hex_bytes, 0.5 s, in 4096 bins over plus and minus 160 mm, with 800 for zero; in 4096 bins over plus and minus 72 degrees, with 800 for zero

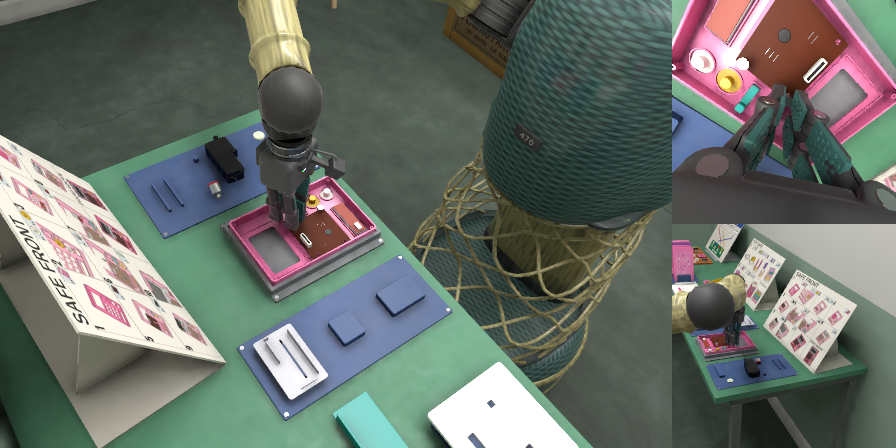R -15 757 627, 1 100 0, -50 0 -87, 10. Camera 799, 7 78 62, 100 -8 0

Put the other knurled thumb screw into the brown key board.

8487848048037FBE39F00
